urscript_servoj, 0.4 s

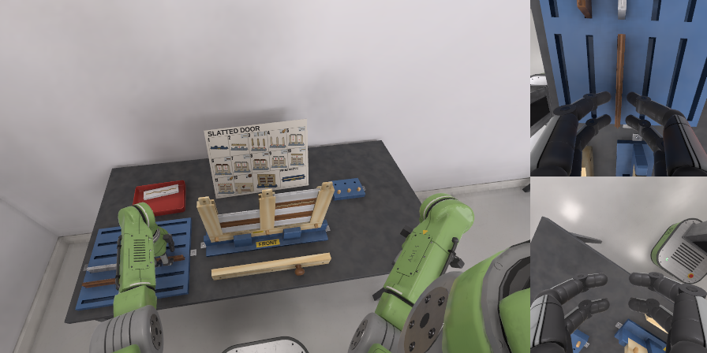R joints 46 -29 57 80 123 134 -43, 300 -462 919, -5 -11 -99, -58 82 -6, 25, tips 18 -20 131, 18 20 131, -18 20 130, -18 -20 131. L joints 12 -10 49 45 148 102 -43, 476 281 792, -1 0 -100, 100 0 -1, 20, tips 18 18 147, 18 -18 147, -18 -18 147, -18 18 147. Torso joints 798. Base. Head -9 52. Camera 107 -11 1639, 61 -9 -78, -15 -99 0
servoj([0.7985, -0.5020, 1.0004, 1.3929, 2.1535, 2.3456, -0.7447]) # right
rq_move(205) # right
set_thumb([0.018, -0.020, 0.131]) # right
set_index([0.018, 0.020, 0.131]) # right
set_middle([-0.018, 0.020, 0.130]) # right
set_ring([-0.018, -0.020, 0.131]) # right
servoj([0.2085, -0.1698, 0.8579, 0.7782, 2.5903, 1.7761, -0.7581]) # left
rq_move(214) # left
set_thumb([0.018, 0.018, 0.147]) # left
set_index([0.018, -0.018, 0.147]) # left
set_middle([-0.018, -0.018, 0.147]) # left
set_ring([-0.018, 0.018, 0.147]) # left
set_torso([0.798])
set_base([0.000, 0.000, 0.0000])
set_head([-0.1497, 0.8999])

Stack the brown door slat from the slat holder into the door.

set_thumb([0.018, -0.021, 0.130]) # right
set_middle([-0.018, 0.019, 0.131]) # right
servoj([0.2072, -0.1067, 0.7466, 0.7372, 2.6455, 1.6457, -0.6987]) # left
rq_move(213) # left
set_index([0.018, -0.019, 0.147]) # left
set_base([0.000, 0.000, -0.0002])
